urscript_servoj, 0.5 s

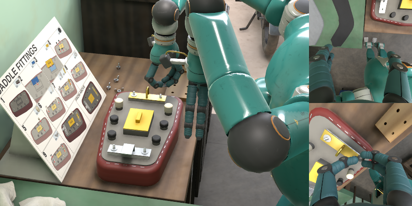R joints 113 63 -84 115 -78 82 30, 432 -130 105, 0 -1 -100, -71 -70 1, 5, tips 0 -14 129, 12 8 131, -12 9 131. L joints 121 93 -58 128 -50 106 -19, 301 250 291, 0 0 -100, 0 -100 0, 126, tips 0 75 145, 12 -74 147, -12 -74 147. Torso joints 438. Base. Camera 239 1149 912, 14 -82 -56, -98 -18 1
servoj([1.9738, 1.0955, -1.4677, 2.0001, -1.3663, 1.4310, 0.5289]) # right
rq_move(245) # right
set_thumb([0.000, -0.014, 0.129]) # right
set_index([0.012, 0.008, 0.131]) # right
set_middle([-0.012, 0.009, 0.131]) # right
servoj([2.1145, 1.6300, -1.0112, 2.2388, -0.8645, 1.8496, -0.3337]) # left
rq_move(0) # left
set_thumb([0.000, 0.075, 0.145]) # left
set_index([0.012, -0.074, 0.147]) # left
set_middle([-0.012, -0.074, 0.147]) # left
set_torso([0.438])
set_base([0.000, 0.000, 0.0000])

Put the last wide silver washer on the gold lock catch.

servoj([1.9703, 1.0145, -1.4697, 1.9513, -1.3795, 1.4173, 0.5160]) # right
rq_move(255) # right
set_thumb([0.000, -0.011, 0.127]) # right
set_index([0.012, 0.005, 0.129]) # right
set_middle([-0.012, 0.006, 0.129]) # right
servoj([2.1130, 1.6313, -1.0117, 2.2390, -0.8651, 1.8481, -0.3354]) # left
